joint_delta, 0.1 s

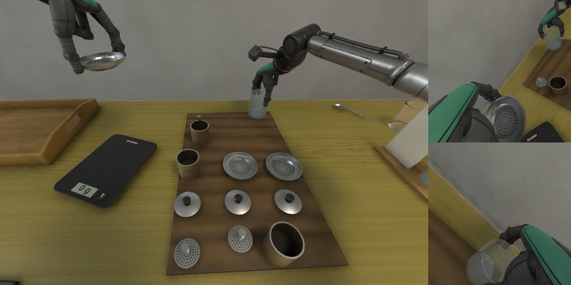R joints 114 28 -92 58 80 -58 23, 776 -166 238, 0 0 -100, 98 18 0, 67, tips 15 8 124, 24 90 125, 6 90 125, -10 41 58, -21 40 53. L joints 129 58 -78 96 91 -82 20, 600 231 419, 0 -1 -100, -94 34 -1, 86, tips 15 3 124, 24 -97 125, 6 -97 125, -10 -43 56, -22 -41 51. Torso joints 99. Base. Head 0 24. Camera 240 0 525, 72 0 -69, 0 -100 0

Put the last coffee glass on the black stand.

R518500513499507475489486t501518498i499492500m499489499r500500500l500501499 L500501500501500500500485t500484502i499508501m500508500r500500500l501501501 B500500500
